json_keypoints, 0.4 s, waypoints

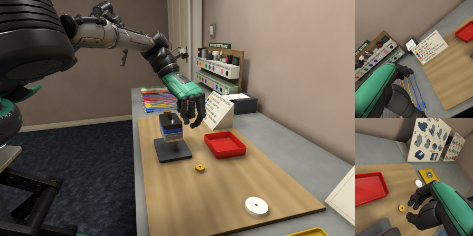R 608 -62 948, 1 0 -100, 60 -80 1, 11, tips 15 34 124, 24 59 125, 6 60 125, -11 40 66, -22 39 59. L 489 325 1068, 0 0 -100, -100 0 0, 96, tips 15 12 123, 21 -106 124, 4 -106 125, -12 -107 122, -28 -104 102. Camera 472 -537 1165, 19 90 -39, 98 -22 -3
{"right": {"points": [606.6, -61.8, 1067.6, 598.7, -49.3, 947.5, 617.2, -73.9, 947.7], "thumb": [15.0, 33.6, 124.3], "index": [23.7, 59.2, 125.2], "middle": [6.0, 59.5, 125.2], "ring": [-10.5, 40.2, 66.0], "little": [-21.6, 38.6, 59.2]}, "left": {"points": [489.2, 325.2, 1187.5, 431.1, 325.2, 1067.6, 547.1, 325.2, 1067.5], "thumb": [15.1, 12.0, 123.1], "index": [21.1, -105.7, 124.2], "middle": [4.0, -106.2, 125.3], "ring": [-12.5, -106.9, 121.5], "little": [-28.1, -104.4, 102.2]}}

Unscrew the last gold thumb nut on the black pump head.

{"right": {"points": [577.2, 22.9, 1100.1, 572.2, 31.9, 980.1, 582.9, 13.9, 980.1], "thumb": [15.5, 38.1, 122.5], "index": [23.2, 56.6, 124.3], "middle": [6.0, 56.7, 124.2], "ring": [-9.7, 40.3, 65.4], "little": [-21.3, 38.6, 59.2]}, "left": {"points": [489.3, 325.1, 1186.9, 431.2, 325.1, 1067.0, 547.2, 325.1, 1066.8]}}
